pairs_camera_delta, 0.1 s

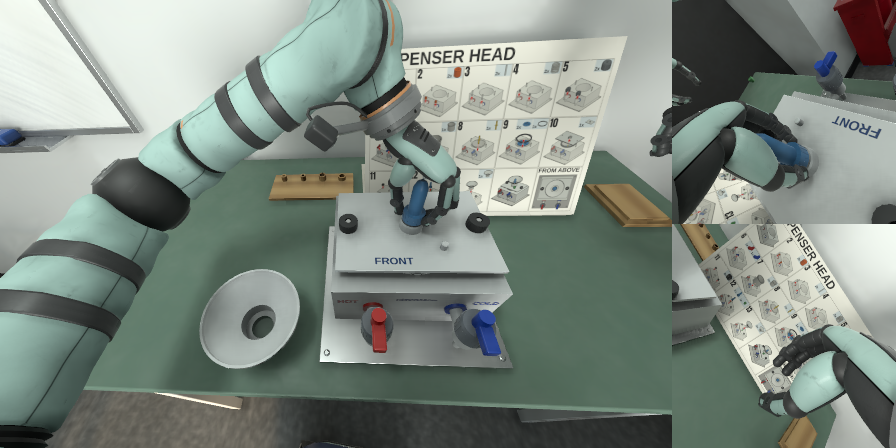R 372 -71 250, 6 66 75, -28 -71 65, 31, tips 12 18 104, 20 61 105, 5 61 105. L 105 -17 318, 4 66 75, -91 -29 30, 23, tips 13 -20 105, 21 -55 105, 5 -56 106. Base. Camera 384, -6 -66 -75

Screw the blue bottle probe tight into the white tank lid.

R: position x=+0 y=+0 z=+0 grip=+1 thumb thumb_x=+0 thumb_y=+0 thumb_z=+0 index index_x=+0 index_y=+0 index_z=+0 middle middle_x=+0 middle_y=+0 middle_z=+0 | L: position x=+0 y=+0 z=+0 rotation rx=-1.5 ry=-17.2 rz=-20.4 grip=+3 thumb thumb_x=+0 thumb_y=+1 thumb_z=+0 index index_x=-1 index_y=-2 index_z=+0 middle middle_x=+0 middle_y=-3 middle_z=+0 | base forward=+0 left=+0 turn_left=+0.0
